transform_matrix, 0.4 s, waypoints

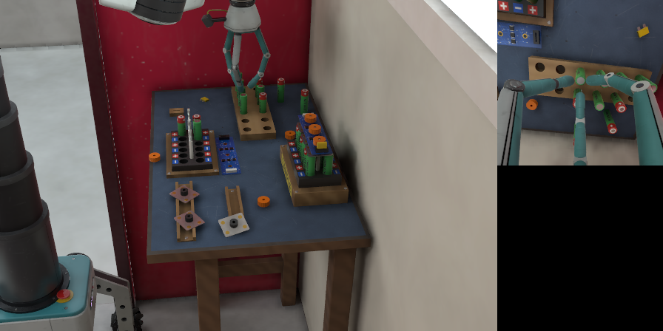R 572 120 95, 0 0 -100, 41 91 0, 21, tips 0 -17 199, 15 9 200, -14 9 199. Camera 410 -1320 804, 10 83 -55, 99 -12 -1
matrix: -0.914 0.406 0.001 0.572 0.406 0.914 -0.001 0.120 -0.001 -0.001 -1.000 0.095; gripper: 0.021; thumb: 0.000 -0.017 0.199; index: 0.015 0.009 0.200; middle: -0.014 0.009 0.199

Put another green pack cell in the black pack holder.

matrix: -0.914 0.406 0.002 0.572 0.406 0.914 -0.001 0.121 -0.002 0.000 -1.000 0.078; gripper: 0.027; thumb: 0.000 -0.020 0.199; index: 0.018 0.010 0.200; middle: -0.017 0.010 0.199
